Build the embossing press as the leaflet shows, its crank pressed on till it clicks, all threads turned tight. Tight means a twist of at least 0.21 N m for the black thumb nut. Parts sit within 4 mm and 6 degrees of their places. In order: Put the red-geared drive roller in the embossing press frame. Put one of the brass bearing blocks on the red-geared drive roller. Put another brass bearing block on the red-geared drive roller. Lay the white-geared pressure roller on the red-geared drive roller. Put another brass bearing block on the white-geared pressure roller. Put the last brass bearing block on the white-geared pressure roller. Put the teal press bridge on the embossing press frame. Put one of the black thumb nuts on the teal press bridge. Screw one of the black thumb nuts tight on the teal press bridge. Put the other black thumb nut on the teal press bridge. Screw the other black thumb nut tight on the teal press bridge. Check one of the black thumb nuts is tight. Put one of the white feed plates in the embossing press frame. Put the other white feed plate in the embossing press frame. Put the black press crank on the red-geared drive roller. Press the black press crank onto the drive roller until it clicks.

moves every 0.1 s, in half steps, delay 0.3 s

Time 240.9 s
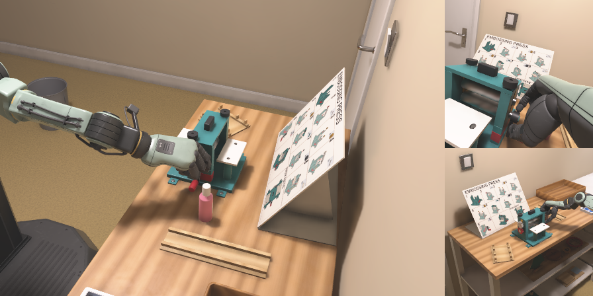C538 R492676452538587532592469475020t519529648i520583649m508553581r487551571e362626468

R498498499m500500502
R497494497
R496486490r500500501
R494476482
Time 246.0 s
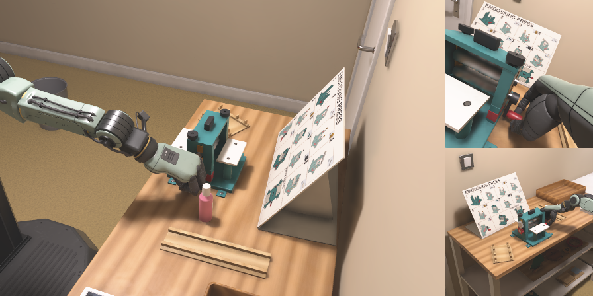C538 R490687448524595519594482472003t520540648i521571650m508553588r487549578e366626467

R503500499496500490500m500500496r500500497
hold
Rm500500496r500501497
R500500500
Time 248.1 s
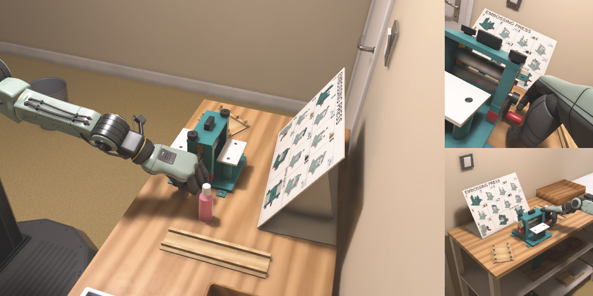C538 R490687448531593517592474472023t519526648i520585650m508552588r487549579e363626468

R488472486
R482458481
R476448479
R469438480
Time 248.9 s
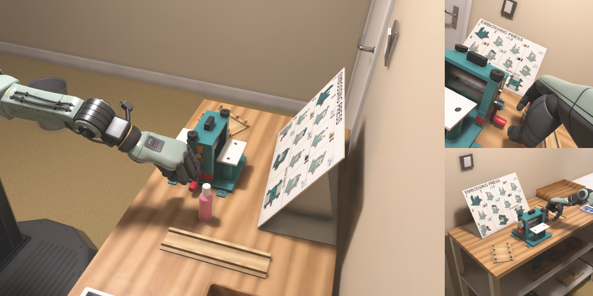C538 R483672442532593516592474472022t519527648i520585650m508552590r487548580e358627469

R493486497
R498496499
hold
hold
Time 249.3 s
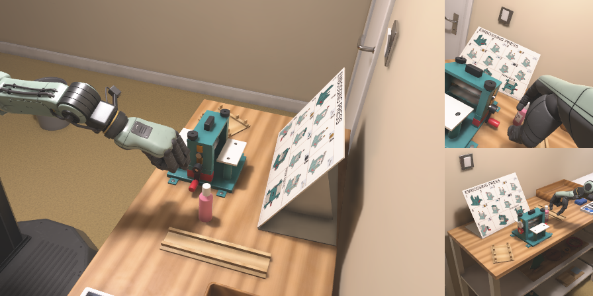C538 R478663440532593516592474472022t519527648i520585650m508552590r487548580e354627471

R497496501500500496500t500502501i500498500
R495492502498500490500t501507499i501492498m500500499r500500499
R484480506495500476500t500501500i500498500m499500500r500499500
R476468510492498464500t499500500r500500501
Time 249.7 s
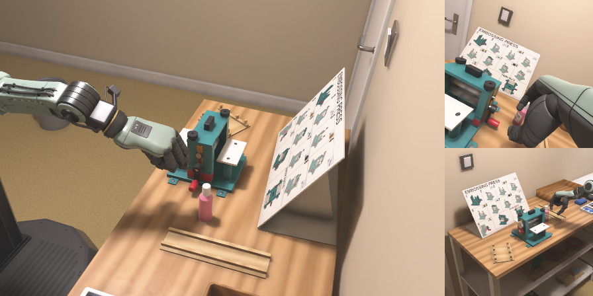C538 R478663440532593517592473472022t519527648i520585650m508552590r487548580e354627471

R475468513490498461500t499498501m500500501r500500501
R477472514492500464500
R486482513495502470500
R509506508499500487500
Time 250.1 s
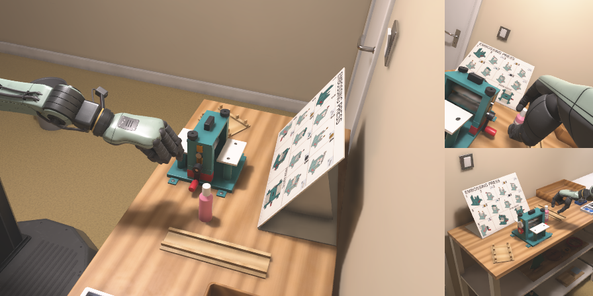C538 R475657442550586512585454475018t519530648i520582650m507552589r487548580e345628475

R533532505503500508500
R546552500509500525500
R547564496510500537500
R544568493509500541500
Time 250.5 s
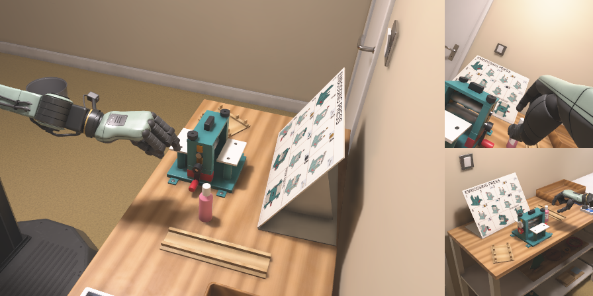C538 R475656444562578510578441476018t519530649i520583650m508552590r487548580e337627478

R540574498508500543500
R534572501506500537500
R523558508503500523500
R514542513502500510500
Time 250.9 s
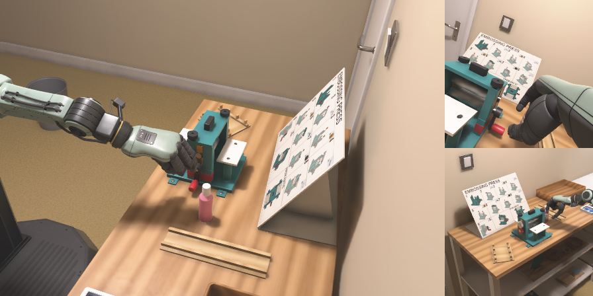C538 R485671444539591516590466473018t519530649i520583650m508552590r487548580e352627471

R509530515
R505522513
R505516509
R504512506
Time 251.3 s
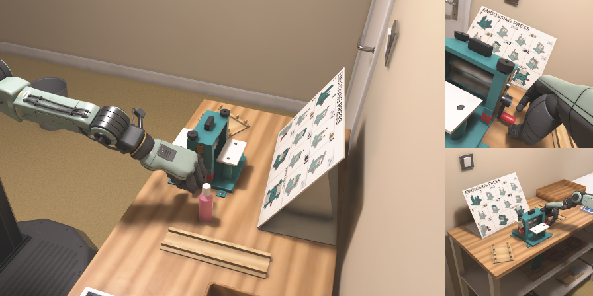C538 R489683446524595520594482472018t519530649i520583650m508552590r487548580e364626467

hold
R499502502
hold
R500500500
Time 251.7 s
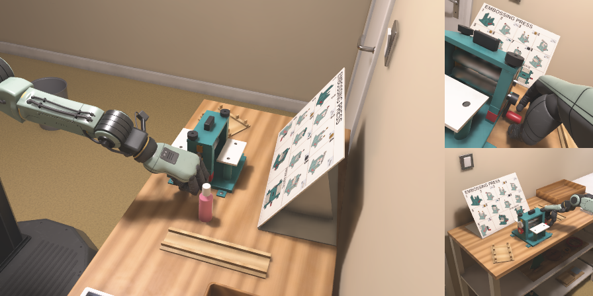C538 R490687448525595519594481472018t519530649i520583650m508552590r487548580e365626467

hold
hold
Rt500505500i500496500
Rt500507500i500494500
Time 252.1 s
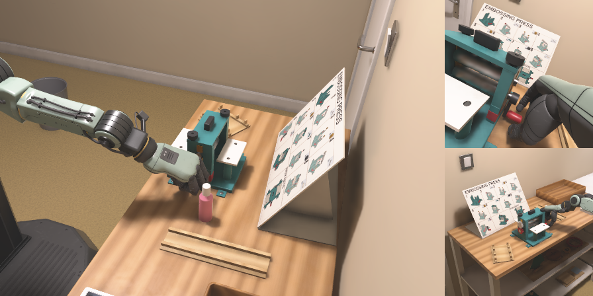C538 R490687448525595519594481472018t519530649i520583650m508552590r487548580e365626467

hold
Rt500506500i501494500
Rt500505500i501494500
Rt500505500i501494500
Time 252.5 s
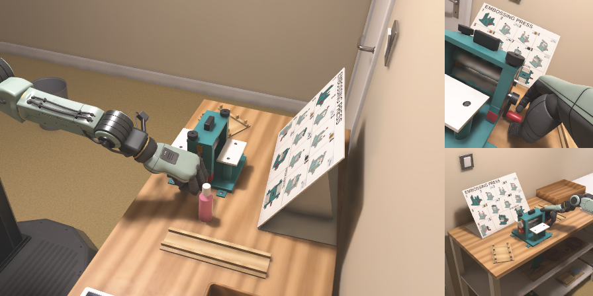C538 R490687448525595519594481472011t519535649i520578650m508552590r487548580e365626467

Rt500500499i501494500
Rt500505499i500495499r500500499
Rt501517494i502485494m500500497r500500497
R500502500499500502500t503529490i504475489m500499496r500500496
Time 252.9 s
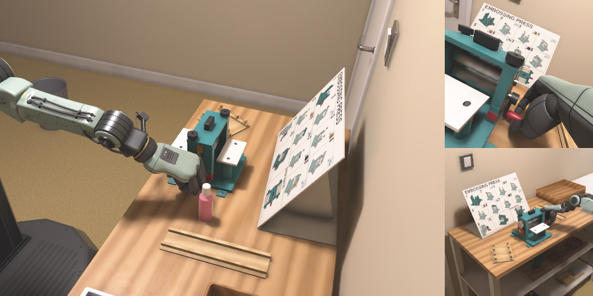C538 R490687448525595519594481472005t519539649i521573651m508552590r487548580e365626467

R500500500498500499500t504533486i506470486
R500500500498500495500t504531488m500500496r500500496
R500500500497500492500m500500496
R503500499498500490500m500500496r500500497
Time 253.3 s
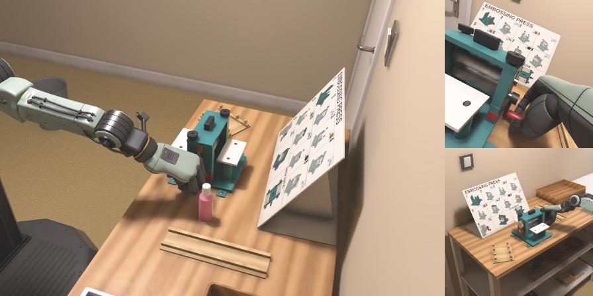C538 R490687448524595519594481472002t520540649i521571650m508552587r487548577e366626467

R503502499498500490500m500500496r500501497
hold
Rt503531487m500500496r500501497
hold
